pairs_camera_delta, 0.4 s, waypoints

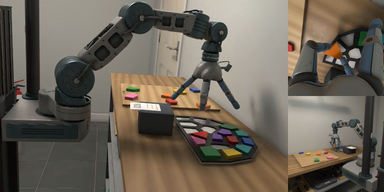R 221 28 1064, -9 96 26, -28 22 -93, 48, tips 0 -34 157, 118 0 144, 0 33 158, -114 0 147. Base. Camera 359, 9 -96 -26

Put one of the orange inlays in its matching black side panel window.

position x=+40 y=+32 z=-28 rotation rx=-1.4 ry=+17.7 rz=+4.9 grip=-15 thumb thumb_x=+0 thumb_y=+2 thumb_z=-1 index index_x=+0 index_y=+0 index_z=-1 middle middle_x=+0 middle_y=-3 middle_z=-1 ring ring_x=+0 ring_y=+0 ring_z=+0 | base forward=+0 left=+0 turn_left=+0.0
